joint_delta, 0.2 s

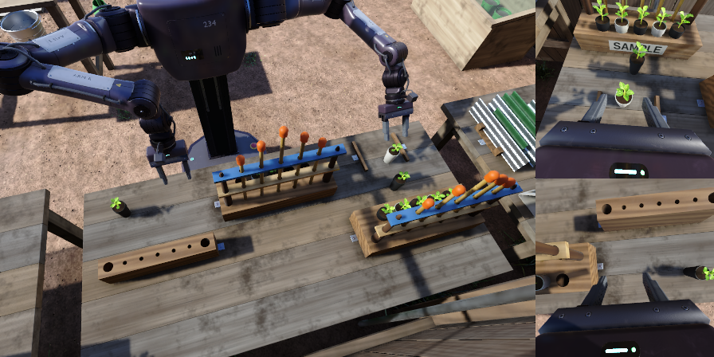R joints 114 47 -118 130 -68 -15 -10, 430 -167 932, 34 0 -94, 0 -100 0, 63. L joints 124 118 -130 89 -43 4 -118, 417 628 867, 67 0 -74, 0 -100 0, 63. Torso joints 711. Base. Camera 944 -15 1780, -46 13 -88, 26 97 1

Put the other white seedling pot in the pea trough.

L501498496499503500501500 B500500500
